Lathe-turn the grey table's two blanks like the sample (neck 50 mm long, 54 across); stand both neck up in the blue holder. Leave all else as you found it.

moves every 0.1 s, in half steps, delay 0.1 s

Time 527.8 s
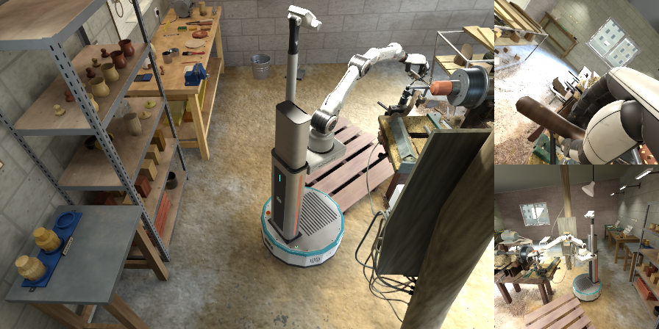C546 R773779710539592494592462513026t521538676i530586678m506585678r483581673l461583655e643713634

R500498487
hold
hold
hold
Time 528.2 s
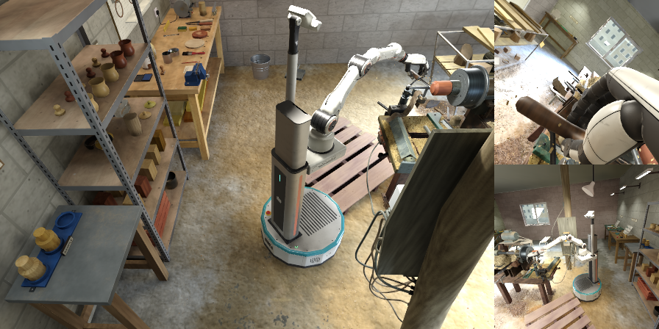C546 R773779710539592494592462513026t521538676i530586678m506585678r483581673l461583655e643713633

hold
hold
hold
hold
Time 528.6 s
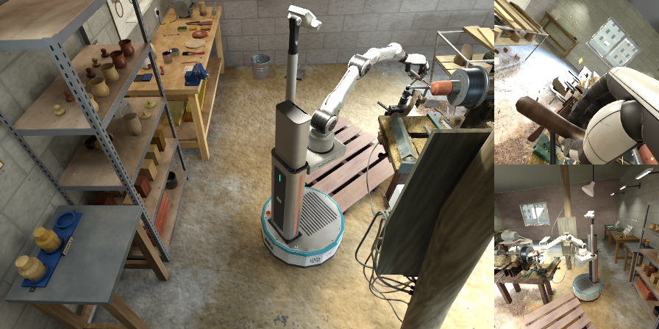C546 R773779710539592494592462513026t521538676i530586678m506585678r483581673l461583655e643713633

hold
R502498486
hold
hold
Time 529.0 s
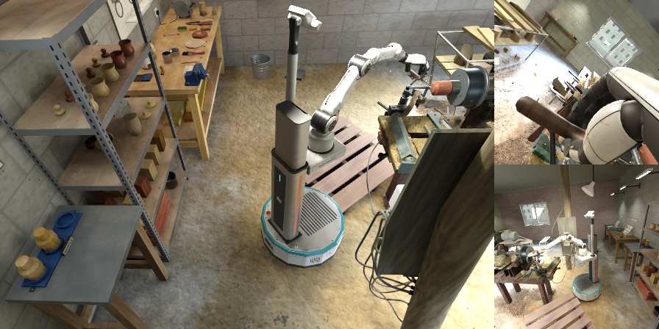C546 R773779710539592494592462513026t521538676i530586678m506585678r483581673l461583655e643713633

hold
hold
hold
hold
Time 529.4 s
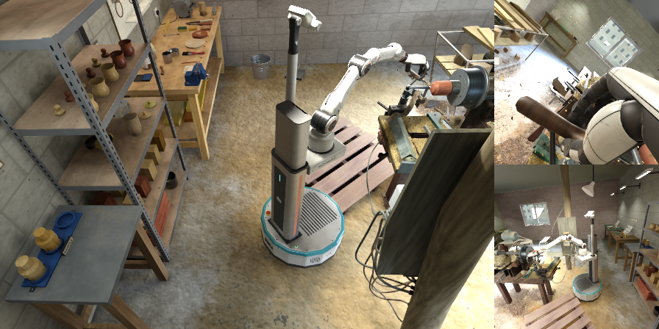C546 R773779710539592494592462513026t521538676i530586678m506585678r483581673l461583655e643713633

hold
hold
hold
R500496487
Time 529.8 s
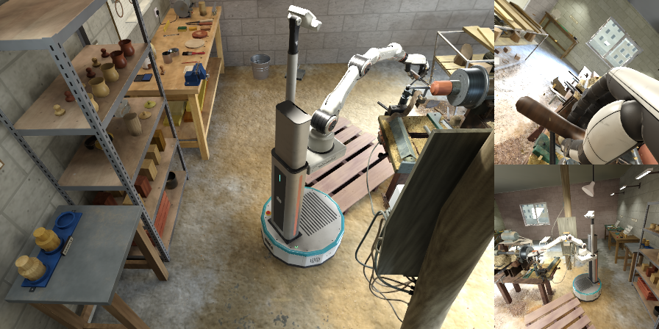C546 R773779710539592494592462513026t521538676i530586678m506585678r483581673l461583655e643713633

hold
hold
R502498486
hold
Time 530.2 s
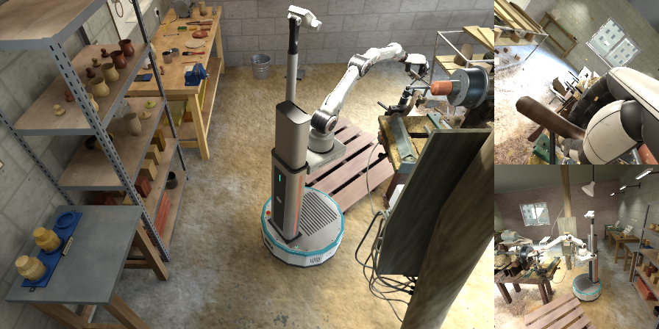C546 R773779710539592495592462513026t521538676i530586678m506585678r483581673l461583655e643713633

hold
hold
hold
hold
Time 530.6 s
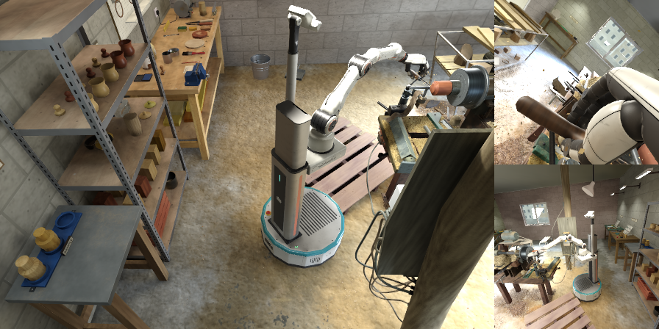C546 R773779710539592495592462513026t521538676i530586678m506585678r483581673l461583655e643713633

hold
hold
hold
hold
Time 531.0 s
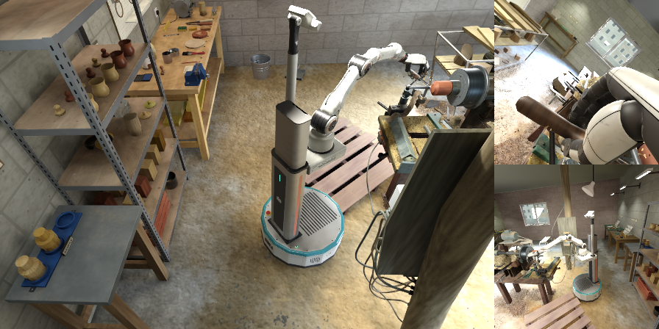C546 R773779710539592495592462513026t521538676i530586678m506585678r483581673l461583655e643713633

hold
hold
hold
hold
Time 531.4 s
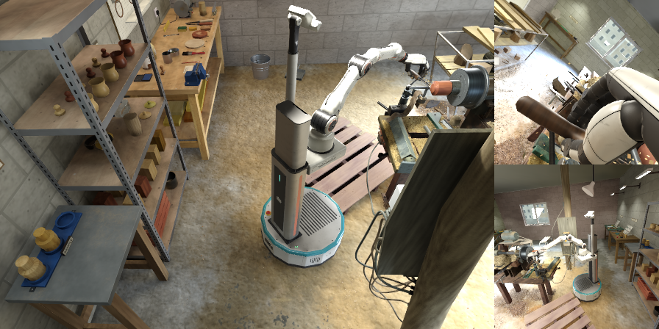C546 R773779710539592495592462513026t521538676i530586678m506585678r483581673l461583655e643713633

hold
hold
hold
hold
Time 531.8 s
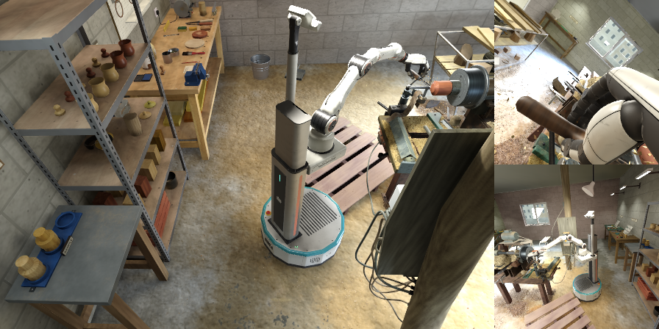C546 R773779710539592495592462513026t521538676i530586678m506585678r483581673l461583655e643713633

R502500486
hold
hold
R500498487
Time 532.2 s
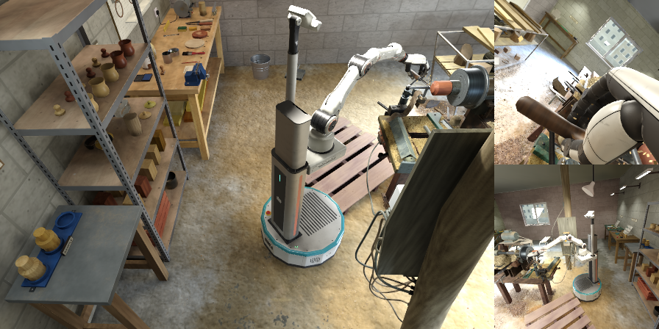C546 R773779709539592494592462513026t521538676i530586678m506585678r483581673l461583655e643713633

hold
hold
hold
hold
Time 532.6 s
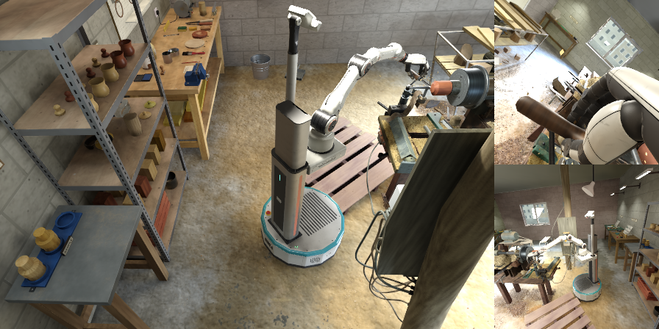C546 R773779709539592495592462513026t521538676i530586678m506585678r483581673l461583655e643713633

hold
R504498494500502504500
R504498500499504507500
R505498511500504509500
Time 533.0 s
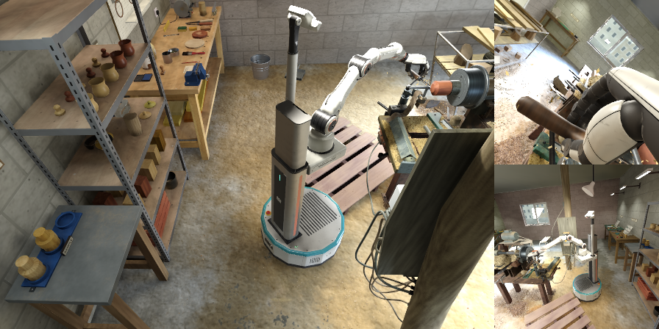C546 R773779710536593494593464511026t521538676i530586678m506585678r483581673l461583655e644715634

R503500519501504511500
R504500521501504511500
R505500515501502506500
R510498506
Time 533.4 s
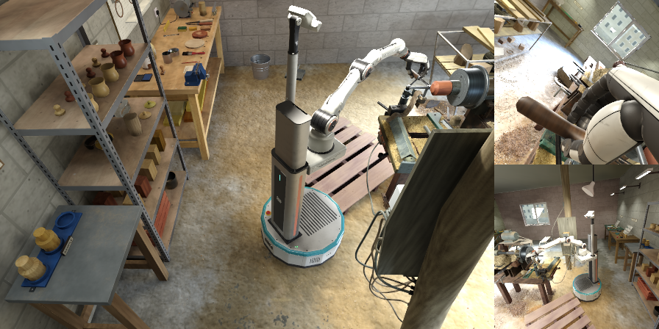C546 R774780714529595493595471509026t521538676i529586678m506585678r483581673l461583655e648724638

R513496498
R515496495
R513496495
R512498496
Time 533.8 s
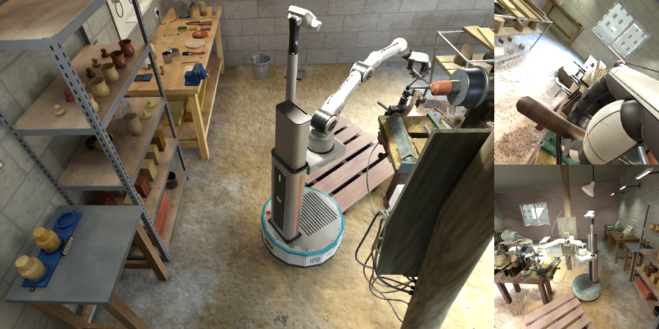C546 R777780714529595493595471509026t521538676i529586678m506585678r483581673l461583655e651728639

R510496497
hold
hold
hold
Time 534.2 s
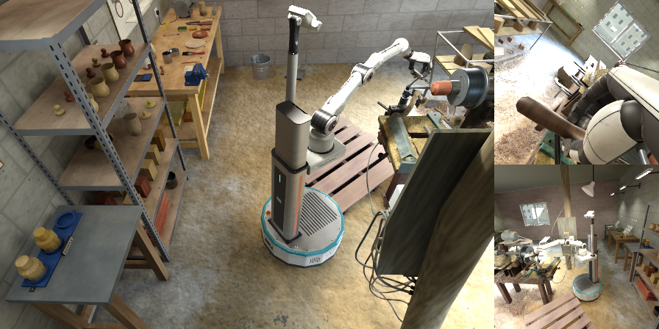C546 R779780714530595494595471509026t521538676i529586678m506585678r483581673l461583655e652730640

R496496497501500502500
Ri500489497m500488495r501495498
hold
hold
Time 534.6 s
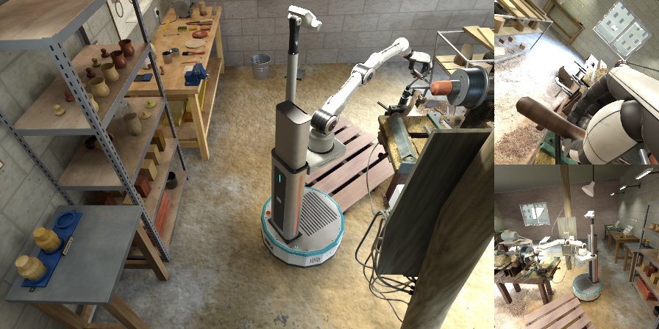C546 R779780714529596494596472509026t521538676i530586678m506585678r483581673l461583655e652730640

hold
R498496492
R498494487
hold
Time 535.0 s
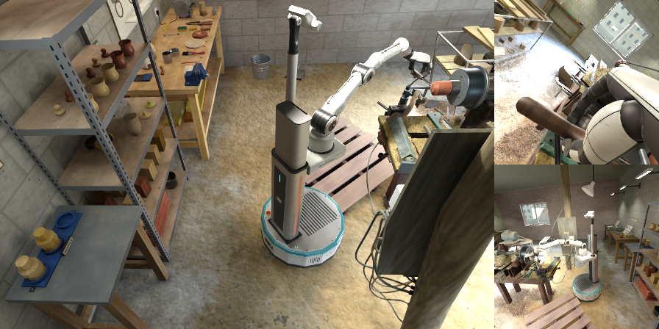C546 R779780713529596494596472509026t521538676i530586678m505585678r483581673l461583655e652729639

hold
hold
hold
hold
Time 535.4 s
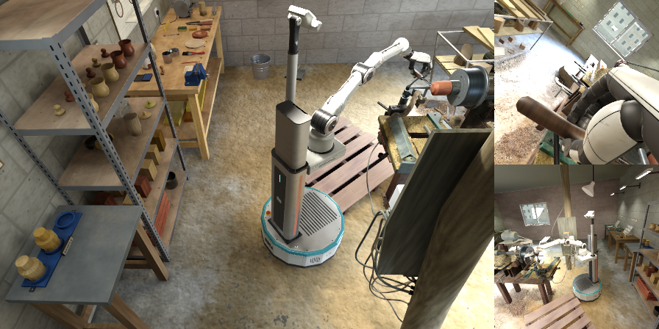C546 R778779713529596494596472509026t521538676i530586678m505585678r483581673l461583655e651728639

hold
hold
hold
hold
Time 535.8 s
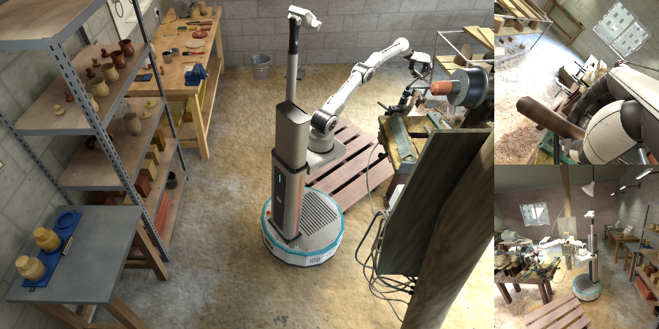C546 R778779713529596494596472509026t521538676i530586678m505585678r483581673l461583655e651728639

R500496491
hold
R500496491
R499496489
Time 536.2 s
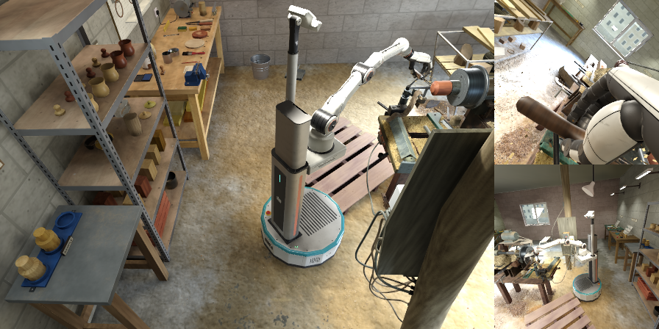C546 R778779713529596494596472509026t521538676i530586678m505585678r483581673l461583655e651728639

hold
hold
hold
hold
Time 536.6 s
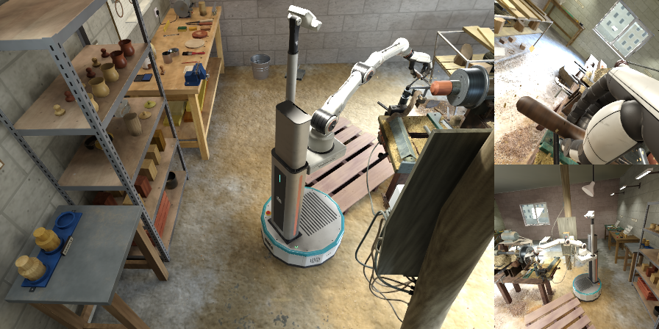C546 R778779713529596494596472509026t521539676i530586678m505585678r483581673l461583655e651728639

hold
hold
hold
hold
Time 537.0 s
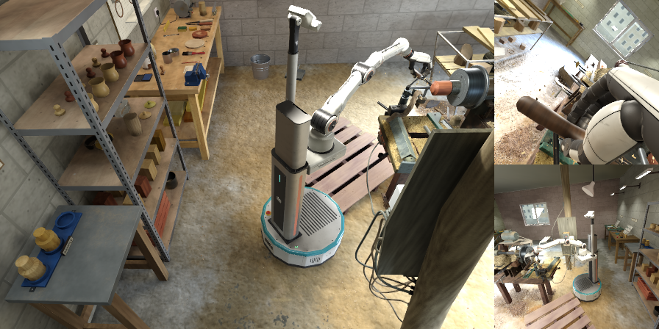C546 R778779713529596494596472509026t521539676i530587678m505585678r483581673l461583655e651728639

Rt496527492i499487496m501487494r500495498
hold
hold
R501496488
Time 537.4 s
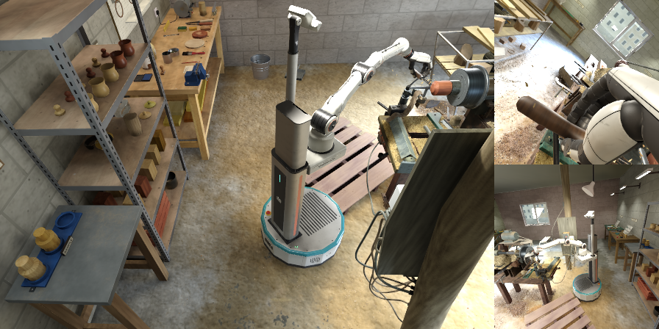C546 R778779713529596494596472509026t521539676i530587678m506585678r482581673l461583655e651728639

hold
hold
hold
hold
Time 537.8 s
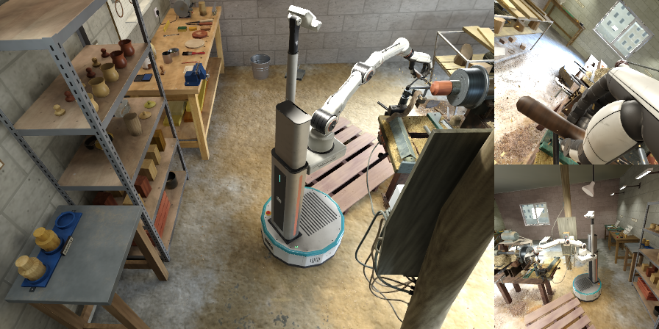C546 R778779713529596494596472509026t522539676i530587678m506585678r482581673l461583655e651727639

R501496488497498499500
hold
hold
R501496488500502500500
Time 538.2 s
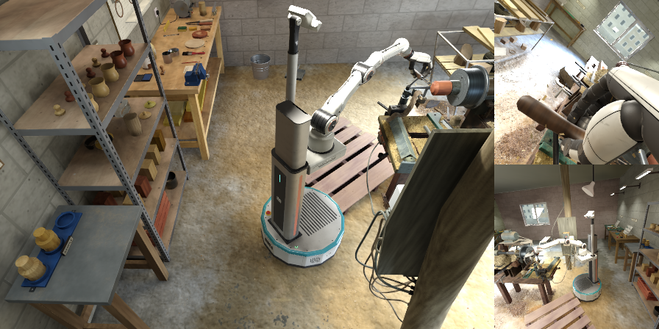C546 R778779713529595494595472510026t522538676i530587678m506585678r482581673l461583655e651727638

hold
hold
hold
hold
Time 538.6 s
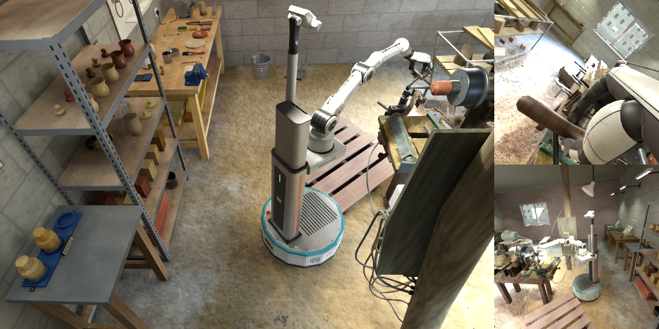C546 R778779713529596494595472509026t522539676i530587678m506585678r482581673l461583655e651727638

R500496487
hold
hold
hold
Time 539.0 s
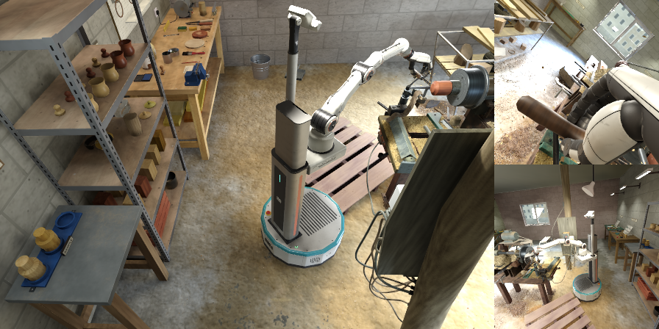C546 R778779713529596494595472509026t522538676i530586678m506585678r482581673l461583655e651727638

hold
hold
hold
hold
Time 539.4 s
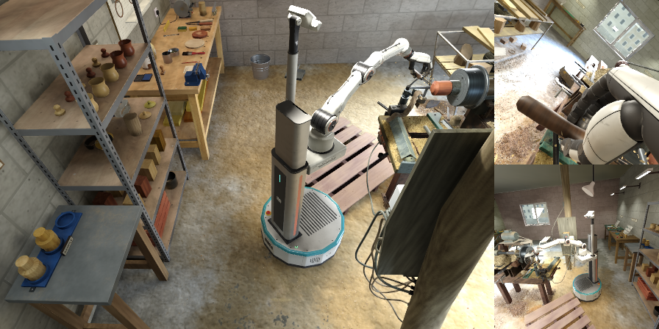C546 R778779713529596494595472509026t522539676i530587678m506585678r482581673l461583655e651727638

hold
Rt494527492
R500496487497498499500
hold
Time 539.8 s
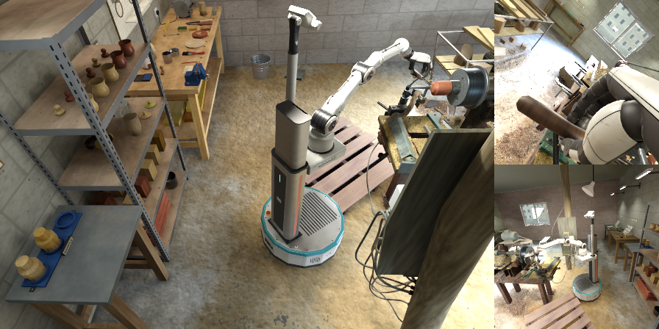C546 R778780713529596494595472510026t522538676i530587678m506585678r482581672l461583655e651727638

R503496487500500500500
R503496487
hold
hold
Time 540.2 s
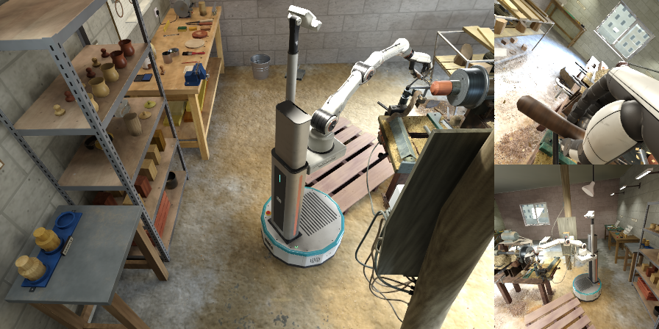C546 R778779713529596495595472510026t522538676i530587678m506585678r482581672l461583655e651726638

hold
hold
hold
hold
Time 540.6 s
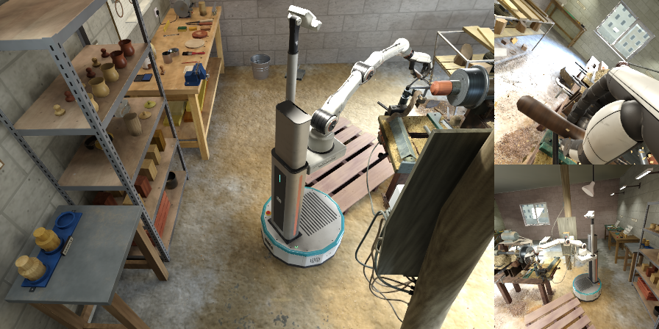C546 R778779713529596495595472510026t522539676i530587678m506585678r482581672l461583655e651726638

hold
hold
hold
hold
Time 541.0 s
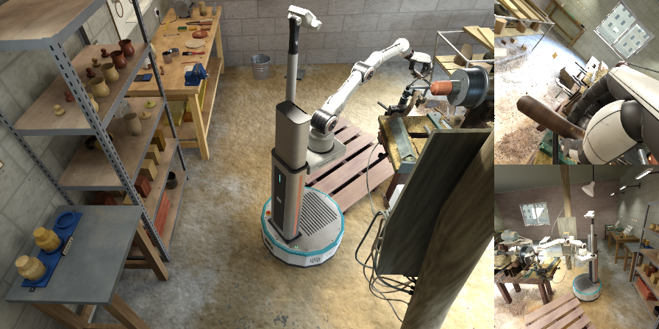C546 R778779713529596495595472510026t522538676i530587678m506585678r482581672l461583655e651726638

hold
hold
hold
hold
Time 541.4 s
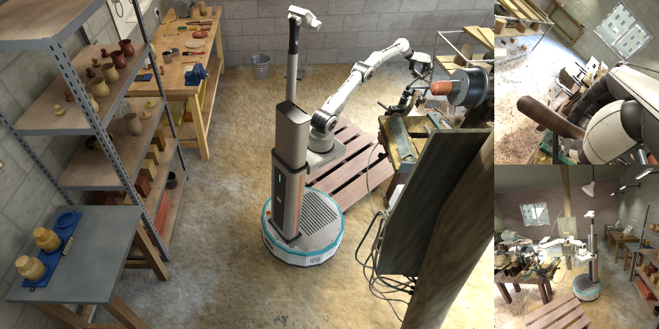C546 R778779713529596495595472510026t522539676i530587678m506585678r482581672l461583655e651726638

hold
R500496487
Rt493527492
hold
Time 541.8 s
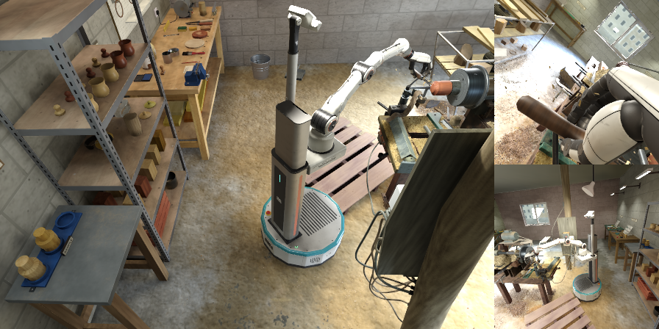C546 R778779713529596495595472510026t522538677i530587678m506585678r482581672l461583655e651726638

hold
hold
hold
hold
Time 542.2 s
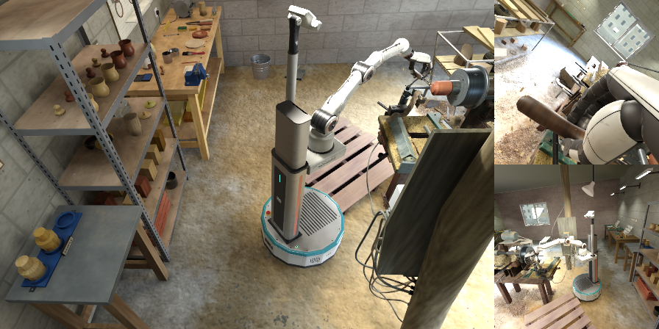C546 R778779713529596495595472510026t522538677i530587678m506585678r482581672l461583655e651726638

hold
hold
hold
R502498486497500499500
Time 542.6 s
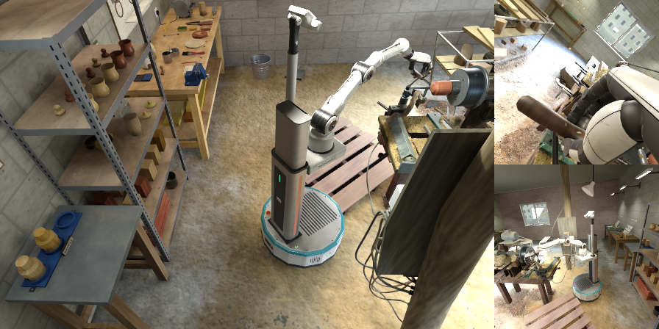C546 R778779713529596495595472510026t522538677i530587678m506585678r482581672l461583655e651726638

hold
hold
hold
hold
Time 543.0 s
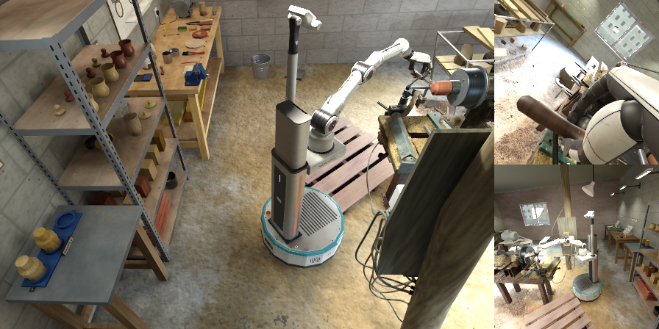C546 R778779713529595494595471511026t522538677i530587678m506585678r482581672l461583655e651726638

hold
hold
Rt492527491i499487495
hold
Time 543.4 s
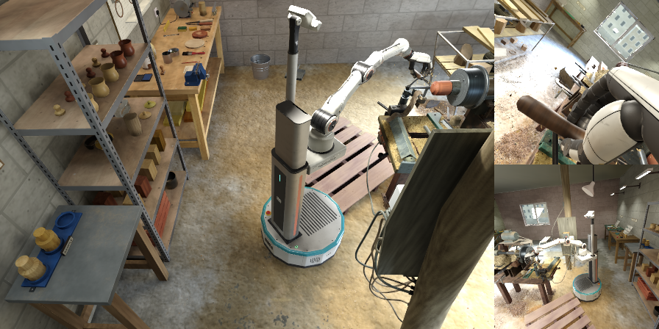C546 R778779713529595494595471511026t522538677i530587678m506585678r482581672l461583655e651726638

hold
hold
hold
R503498487498498501500
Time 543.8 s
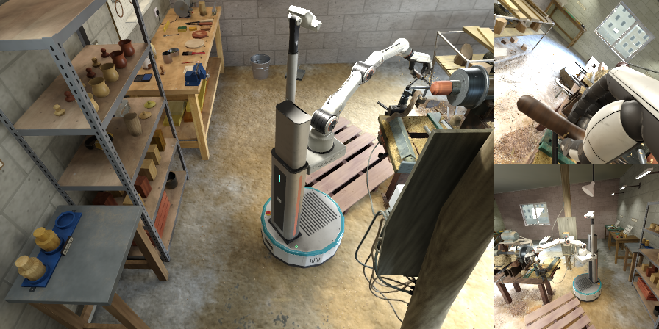C546 R778779713529595494595472511026t522539676i529587678m506585678r482581672l461583655e651726638

hold
hold
hold
hold
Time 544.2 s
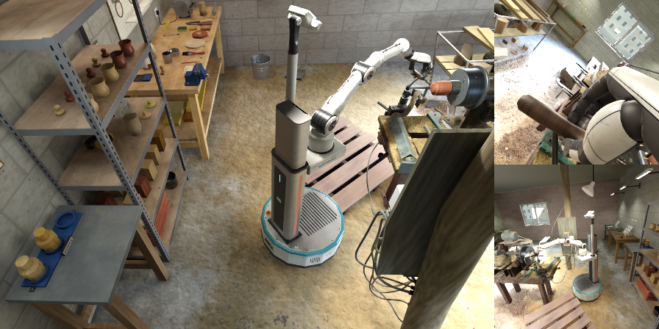C546 R778780713529595494595472512026t522539676i529587678m506585678r482580672l461583655e651726638

hold
hold
hold
hold
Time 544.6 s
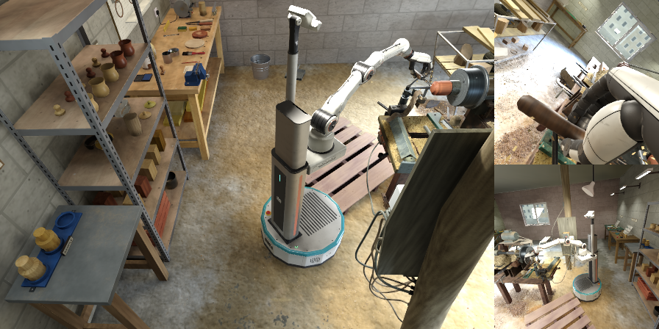C546 R778780713529596494595472512026t522538676i529587678m506585678r482580672l461583655e651726638

hold
hold
R502496486t491527492m501487494
hold
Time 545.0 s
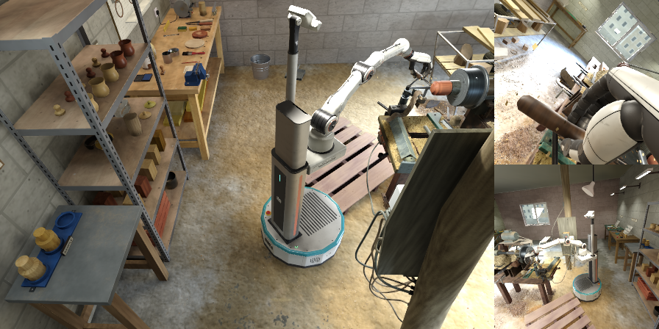C546 R778779713529596494595472512026t522539676i529587678m506585678r482580672l461583655e651726638

hold
hold
hold
hold
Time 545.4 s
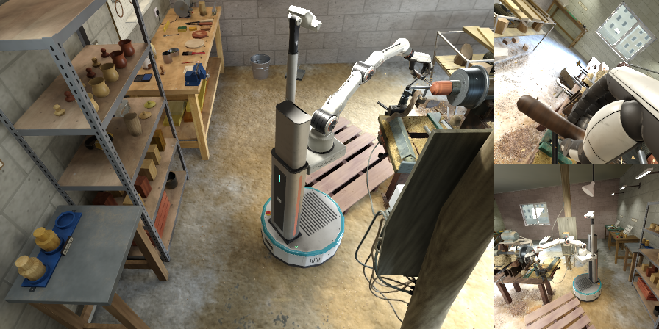C546 R778779713529596494595472512026t522538677i529586678m506585678r482580672l461583655e651726638

hold
hold
hold
hold
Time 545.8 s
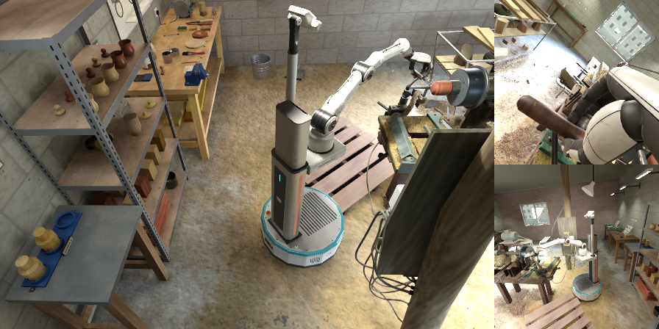C546 R778779713529596494595472512026t522538677i529586678m506585678r482580672l461583655e651726638

hold
hold
hold
hold
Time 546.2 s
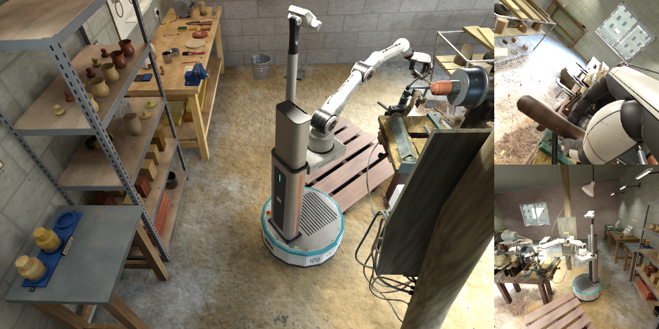C546 R778779712529596494595472512026t522538677i529586678m506585678r482580672l461583655e651726638

hold
hold
hold
hold
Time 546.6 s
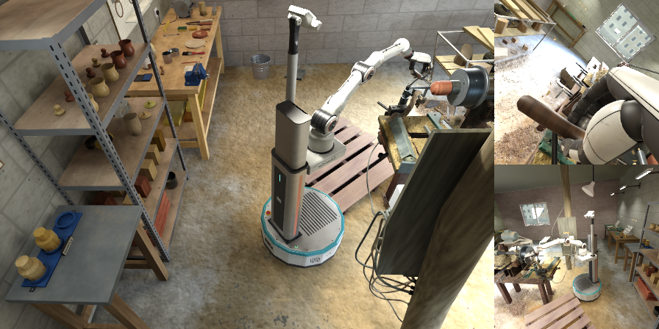C546 R778779712529596494595472512026t522538677i529586678m506585678r482580672l461583655e651726638

hold
Rt490527491r500497499
hold
hold
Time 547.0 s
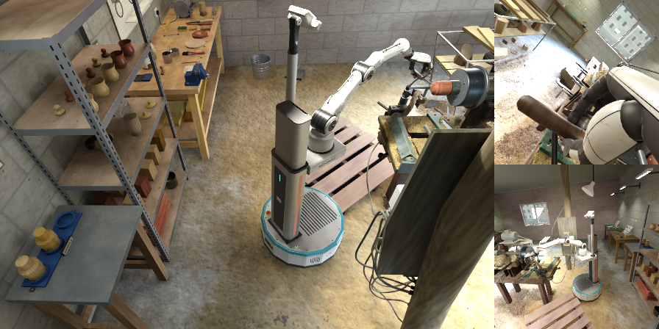C546 R778779712529596494595472512026t521538677i529586678m506585678r482580672l461583655e651726638

hold
hold
hold
hold
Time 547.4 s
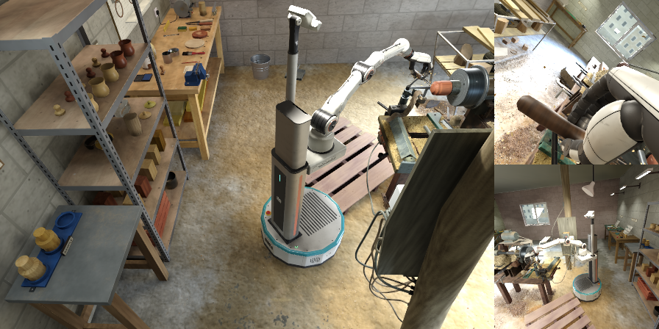C546 R778779712529596494595472511026t521538677i529586678m506585678r482580672l461583655e651726638

hold
hold
hold
R502498486
